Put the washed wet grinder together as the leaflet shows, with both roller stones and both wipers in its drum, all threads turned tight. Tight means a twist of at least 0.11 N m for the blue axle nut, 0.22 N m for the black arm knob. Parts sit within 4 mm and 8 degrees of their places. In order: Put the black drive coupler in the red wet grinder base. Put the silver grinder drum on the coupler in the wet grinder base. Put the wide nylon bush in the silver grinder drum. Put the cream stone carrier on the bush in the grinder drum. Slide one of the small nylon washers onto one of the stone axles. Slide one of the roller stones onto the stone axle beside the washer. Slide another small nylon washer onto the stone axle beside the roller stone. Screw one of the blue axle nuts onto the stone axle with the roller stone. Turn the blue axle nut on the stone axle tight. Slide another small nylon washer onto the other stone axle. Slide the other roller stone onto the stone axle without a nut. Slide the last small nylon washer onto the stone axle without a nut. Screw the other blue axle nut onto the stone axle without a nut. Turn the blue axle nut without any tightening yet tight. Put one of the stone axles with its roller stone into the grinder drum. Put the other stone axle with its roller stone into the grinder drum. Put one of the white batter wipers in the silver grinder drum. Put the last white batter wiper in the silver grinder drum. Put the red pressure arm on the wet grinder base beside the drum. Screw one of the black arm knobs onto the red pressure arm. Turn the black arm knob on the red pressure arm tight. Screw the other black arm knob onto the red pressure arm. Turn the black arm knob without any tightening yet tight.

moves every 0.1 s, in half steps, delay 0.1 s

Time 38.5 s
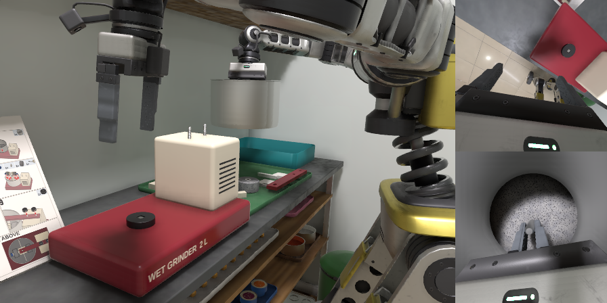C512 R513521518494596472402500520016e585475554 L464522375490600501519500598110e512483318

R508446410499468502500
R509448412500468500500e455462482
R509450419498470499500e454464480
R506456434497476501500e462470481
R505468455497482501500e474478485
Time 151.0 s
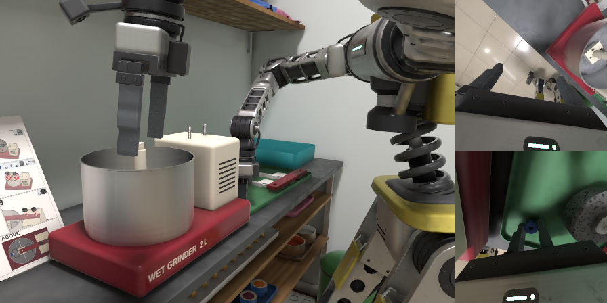C512 R510587480500600500500500600025e537496537 L473522356490600500504500600110e529482307

R500430500
R500420500e511456512
R500414500
R499416502
R499430502500492500500
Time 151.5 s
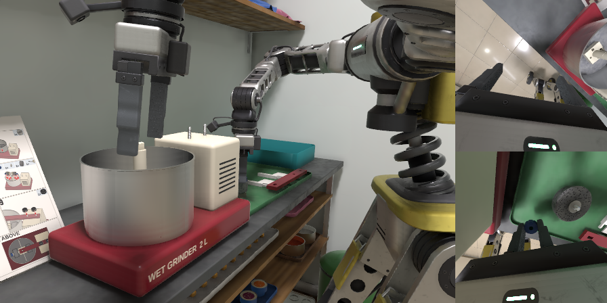C512 R510566480500600500500500600025e540487541 L473522356490600500504500600110e529482307

R499446504500482500500
R497468509500464500500
R495488513500448500500
R495500515500438500500e506490502
R492504516502432501500e504492501
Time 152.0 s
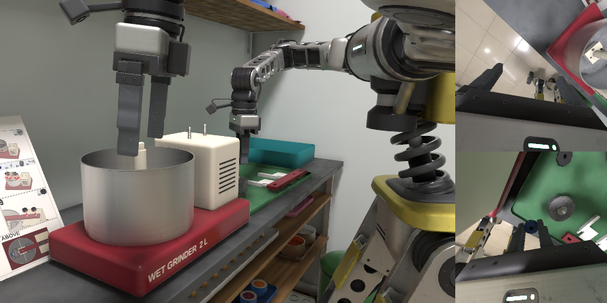C512 R509557483500600499469501595025e544482543 L473522356490600500504500600110e530482307

R494504517502430501500
R496506518500430500500
R494504517500430500500
R494506517500430500500
R494506517500430500500
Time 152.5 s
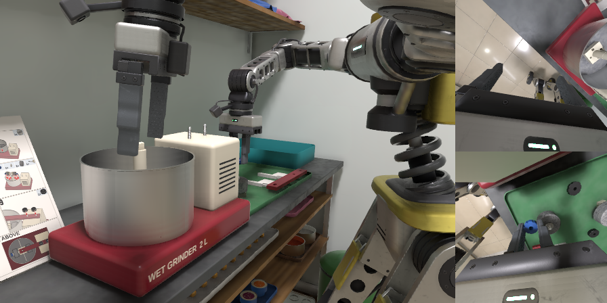C512 R508558487500600500417500556025e546481544 L473522356490600500504500600110e529482307

R496506518500430500500e509494505
R494504517500430500500
R494504517500430500500
R494504517502430501500
R494504517502430501500
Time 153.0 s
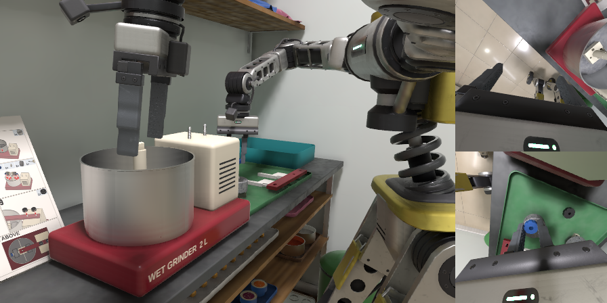C512 R506559492500600500400500493025e548481546 L473522356490600500504500600110e530482307

R496504518500428500500
R496506518500428500500
R494506517500430500500e506496502
R494504517500430500500e506496502
R492502516500430500500e504494501
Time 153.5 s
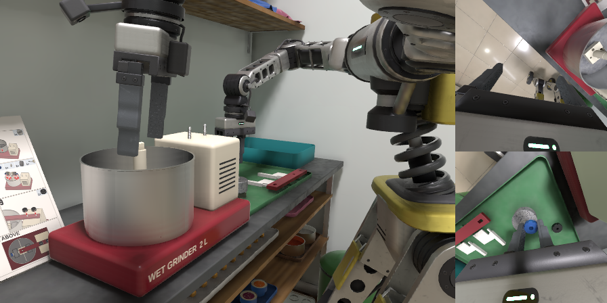C512 R505561497500600500426500433025e550481547 L473522356490600500504500600110e530482307

R494504517500430500500e504498501
R494504517502430501500
R497504516502432501500
R495504513500438500500
R496506511500448500500
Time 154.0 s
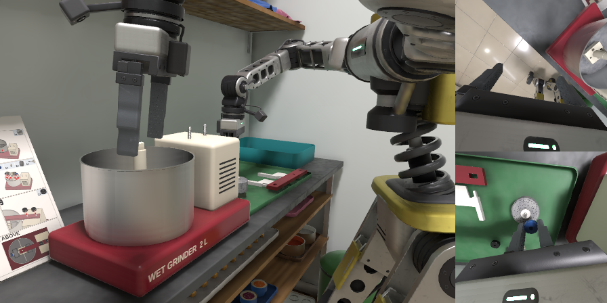C512 R503562501499600500481500402025e552481548 L473522356490600500504500600110e529482307

R497510509500466500500
R498514506500480500500
R499510502500490500500
R500504500
hold
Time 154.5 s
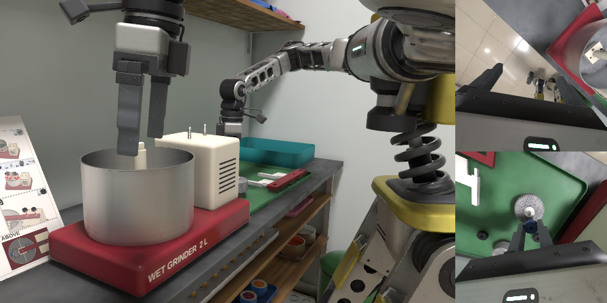C512 R502564503499600500505500400025e552482548 L473522356490600500504500600110e529482307

hold
R508506501
R516510501
R519512500
R517510500
R510512501
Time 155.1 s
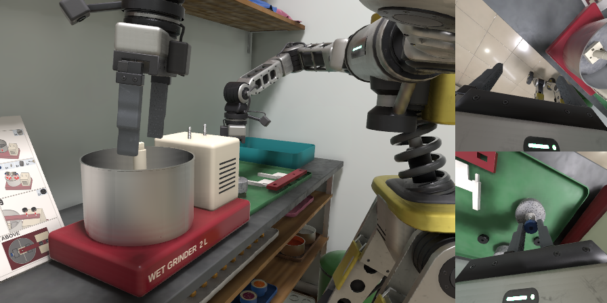C512 R506566503499600500505500400025e554483549 L473522356490600500504500600110e529482307

R504512501
R500512500
R498512499
R500514500
R500514500
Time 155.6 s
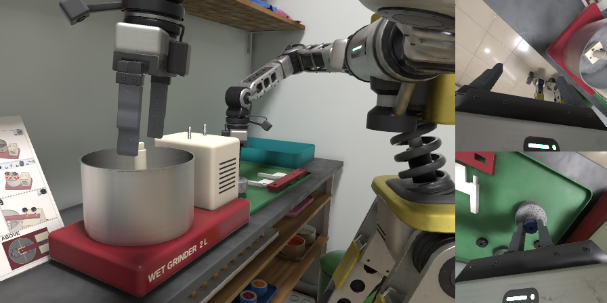C512 R506569503500600500505500400025e554484549 L473522356490600500504500600110e529482307

R500510500
hold
hold
R500508500500548500500e493498495
R500508500500596500500
R499508502500614500500
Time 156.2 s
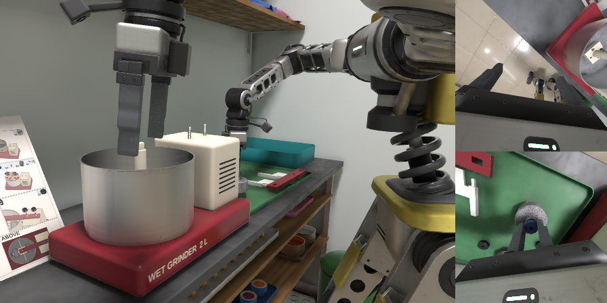C512 R507570503500600500491500400025e553484548 L473522356490600500504500600110e529482307

R499508502500616500500
R500508500500618500500
R500508500500618500500e499502502
R502508501498618499500
R502508501498618499500
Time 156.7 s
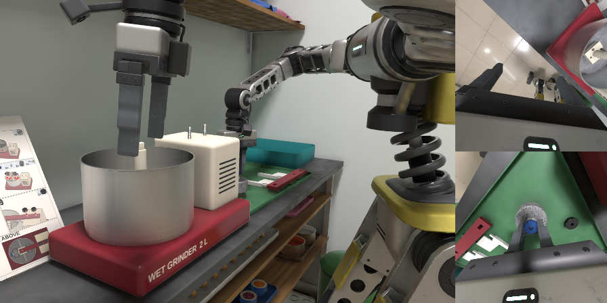C512 R506570503500600501408501460025e553486549 L473522356490600500504500600110e530482307

R500508500500618500500
R500508500500618500500e500506500
R500508500500618500500e500504500
R502508501500616500500e502506501
R502508501500616500500e504508501
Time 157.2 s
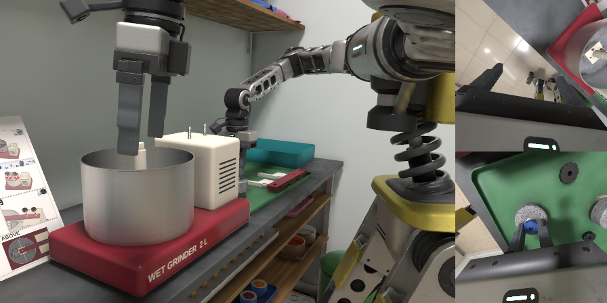C512 R506570503501600500423500563025e554487549 L473522356490600500504500600110e529482307

R502508501500618500500e504508501
R500508500500618500500e502508501
R500508500500618500500e502508501
R500508500500618500500e504510501
R500508500500618500500e502508501
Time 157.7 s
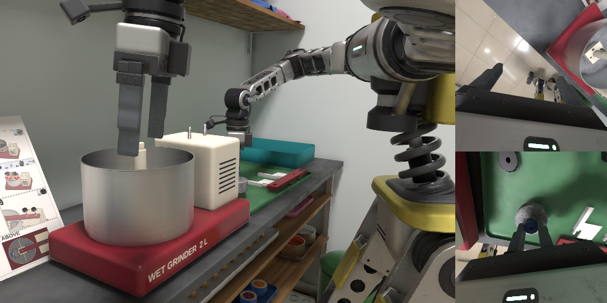C512 R507570503500600500520500598025e555488549 L473522356490600500504500600110e529482307

R500508500500616500500e500504500
R500508500500616500500e502506501
R500508500500618500500e504510501
R500508500500610500500e502508501
R500508500500570500500
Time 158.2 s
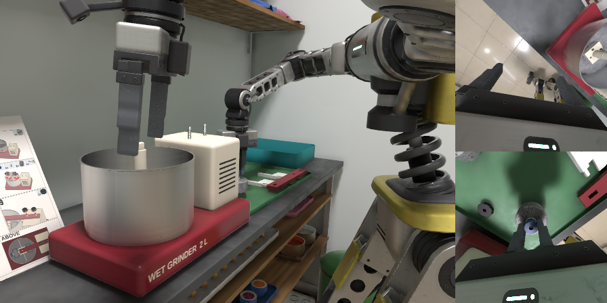C512 R506570503500600500596500528025e555490549 L473522356490600500504500600110e529482307

hold
hold
hold
R500504500
R500500500500500500512
hold
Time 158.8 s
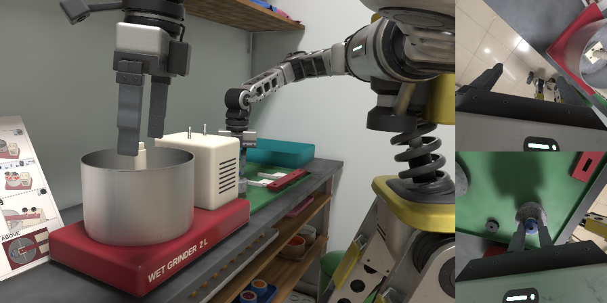C512 R506570503500600500600500498025e556490549 L473522356490600500504500600110e529482307

hold
hold
R500500500500492500500
R500500500500450500500
R500500500500406500500
R500500500500386500500e496492499
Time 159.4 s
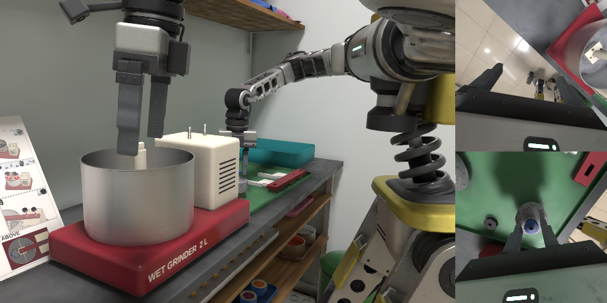C512 R506570503500600500599500514037e556490549 L473522356490600500504500600110e529482307

R500500500500382500500
R500500500500382500500
R500502500500382500500
R500500500500382500500e494490498
R500500500500382500500
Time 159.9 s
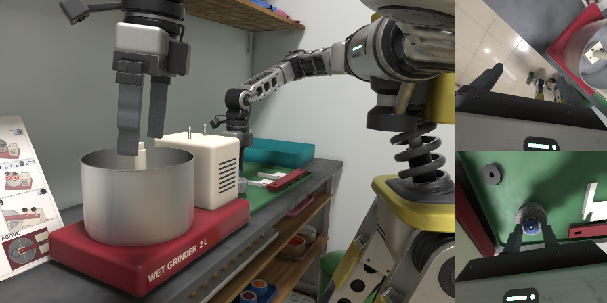C512 R506570503500600500534500594037e555489549 L473522356490600500504500600110e529482307

R500498500500382500500
R502500501500382500500
R499500502500382500500
R500500500500382500500e496492499
R500500500500382500500
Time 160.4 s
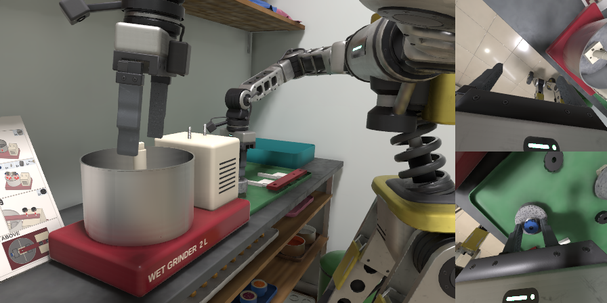C512 R507570503500600500431500572037e555488549 L473522356490600500504500600110e529482307

R500500500500382500500
R500502500500382500500
R500500500500382500500e494492498
R500500500500382500500
R498500499500382500500
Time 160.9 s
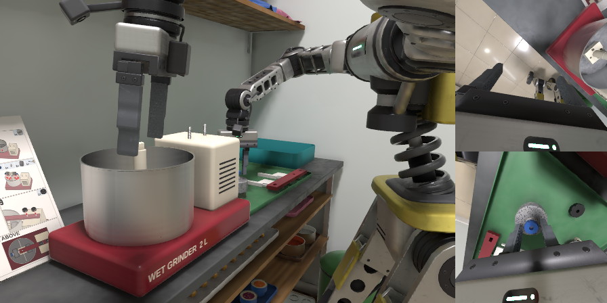C512 R507570503500600500404500470037e554486549 L473522356490600500504500600110e529482307

R500500500501382498500
R500500500501382498500e494490498 Le500502500
R500500500500382500500
R500500500500390500463
R500500500500432500500
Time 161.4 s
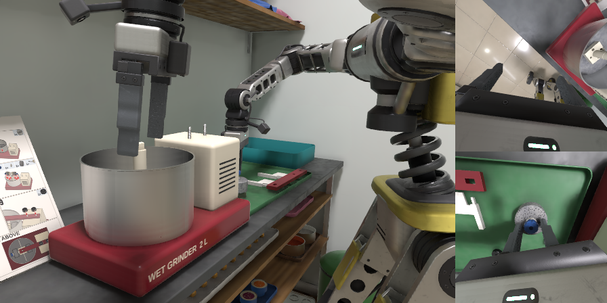C512 R507570503500600500484500401037e553485548 L473522356490600500504500600110e529482307

R500500500500476500500
hold
R500500500500508500500
R500504500500546500500
R500506500500586500500e500504500
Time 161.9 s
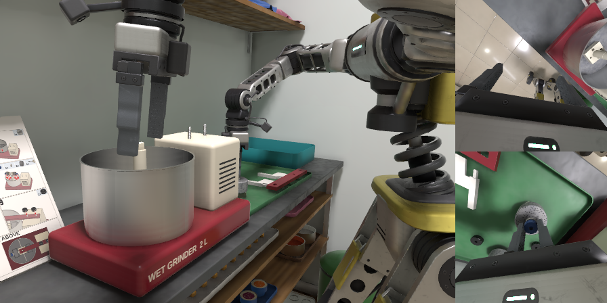C512 R507570503500600500512500401026e553485548 L473522356490600500504500600110e529482307

R500508500500606500500
R500508500500610500500
R500508500500610500500e499502502
R500508500500610500500
R500508500500610500500
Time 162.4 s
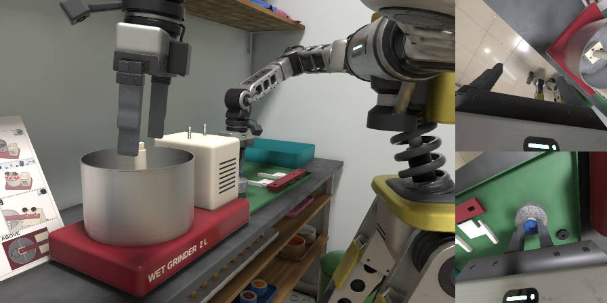C512 R506570503500600500429500430026e553485549 L473522356490600500504500600110e529482307

R500508500499610502500
R500508500499610502500
R500508500499610502500e502506501
R500508500500610500500e498502499
R500508500500610500500e500504500
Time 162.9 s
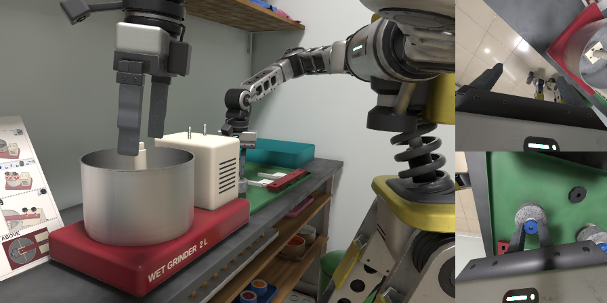C512 R507570503500600501403500524026e554487549 L473522356490600500504500600110e529482307

R500508500499610502500e504508501
R500508500499610502500e504508501
R500508500500610500500e502508501
R499508502500612500500e500504500
R500508500500612500500
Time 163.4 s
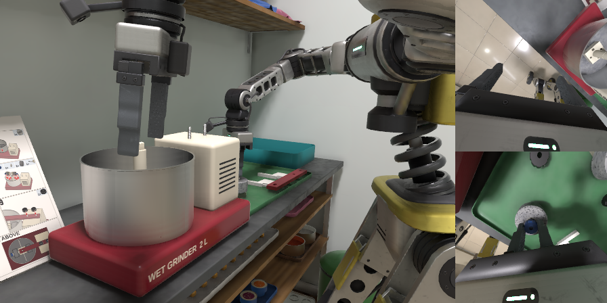C512 R506571503500600500470500595025e554488549 L473522356490600500504500600110e529482307

R500508500500610500500
R500508500500610500500
R502508501499610502500
R502508501499610502500
R500508500500610500500e500504500
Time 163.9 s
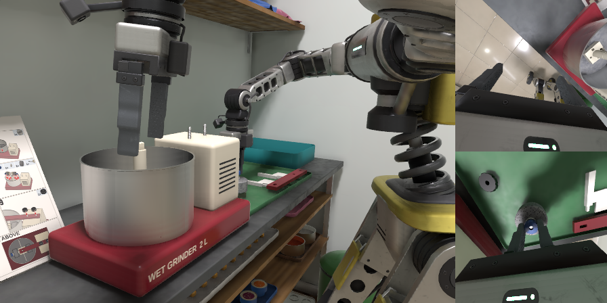C512 R506571503500600500566500575025e555490549 L473522356490600500504500600110e529482307

R500508500498610499500e498500499
R500508500498604499500
R500508500500566500500
R500508500500524500500
hold
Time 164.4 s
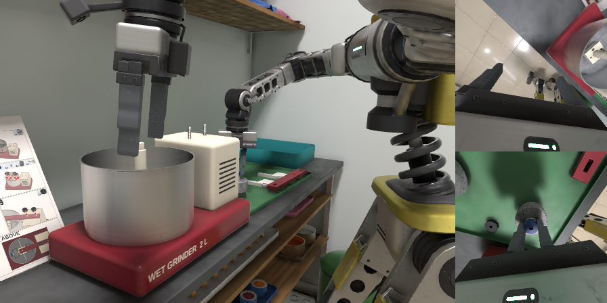C512 R506571503500600500600500497025e555491549 L473522356490600500504500600110e529482307

hold
R500504500
R500500500500500500512
hold
hold
R500500500
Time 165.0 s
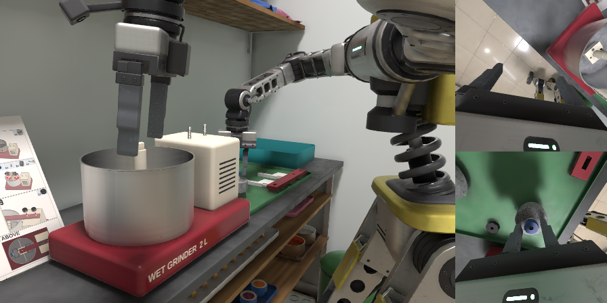C512 R506571503500600501600500495037e556491549 L473522356490600500504500600110e529482307

R500500500498492499500
R500500500498454499500
R500500500500414500500
R500500500500396500500
R500500500500392500500e494490498
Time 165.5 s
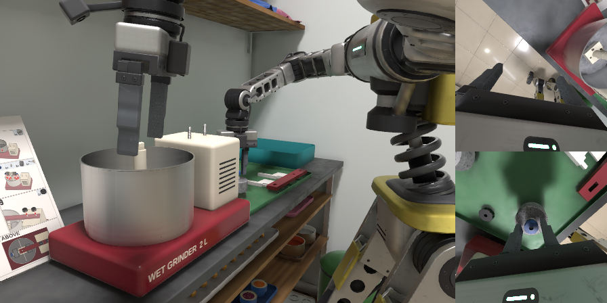C512 R506571503500600500593500538037e556491549 L473522356490600500504500600110e529482307

R500500500500390500500
R500500500500390500500
R500502500500392500500
R500500500500392500500
R500500500500392500500e496492499
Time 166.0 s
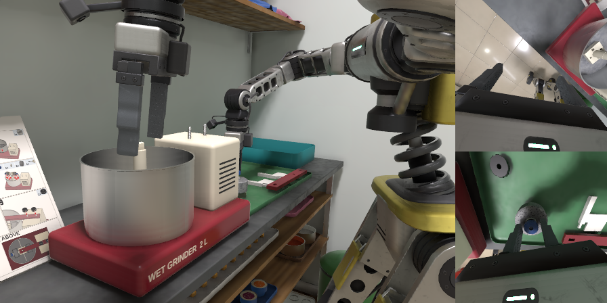C512 R506571503500600500516500599037e555489549 L473522356490600500504500600110e529482307

R500500500500392500500
R500500500499390502500
R500500500500390500500
R500500500500392500500e494490498
R500500500500392500500
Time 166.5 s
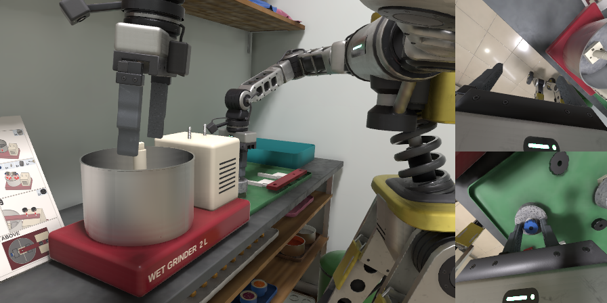C512 R507571503500600500424500565037e555488549 L473522356490600500504500600110e529482307

R500500500500392500500
R501500503500392500500
R499500502500392500500
R500500500500390500500e494492498
R500500500501390498500
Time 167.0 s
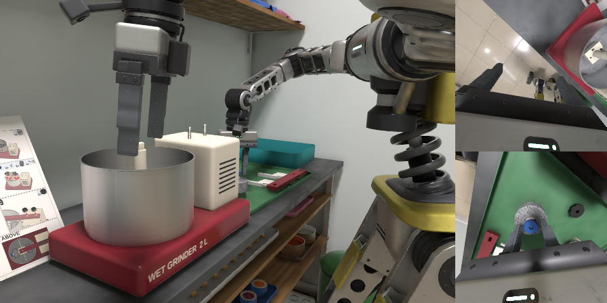C512 R506571503500600500405500470037e554487549 L473522356490600500504500600110e529482307

R500500500500392500500
R500500500500392500500
R500500500500392500500e494494498
R500500500500390500500
R500500500500398500463
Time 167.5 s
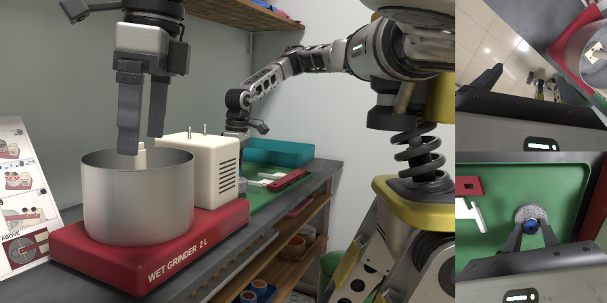C512 R506570503500600500476500403037e554485549 L473522356490600500504500600110e529482307

R500500500500436500500
hold
hold
R501500498500508500500
R501504498500546500500
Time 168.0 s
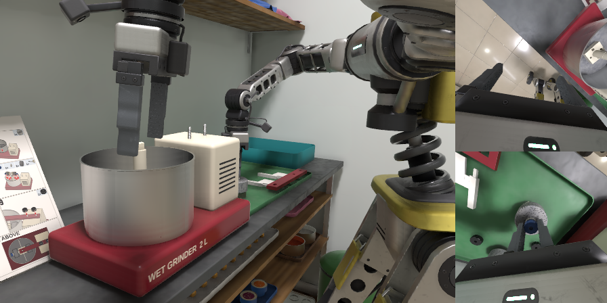C512 R506571503500600500514500401026e553485549 L473522356490600500504500600110e529482307

R500508500500586500500e494504498
R500508500498604499500e498502499
R500508500498610499500e502506501
R500508500498612499500e504508501
R500508500500610500500e502508501
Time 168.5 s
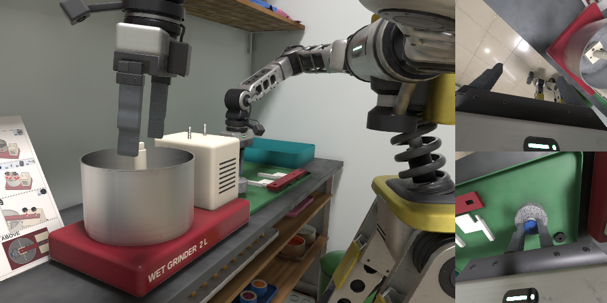C512 R506571503500600501436501423026e553485548 L473522356490600500504500600110e529482307

R500508500499610502500e504508501
R500508500499610502500e504508501
R499508502499610502500e504508501
R499508502499610502500e504508501
R499508502499610502500e504506501
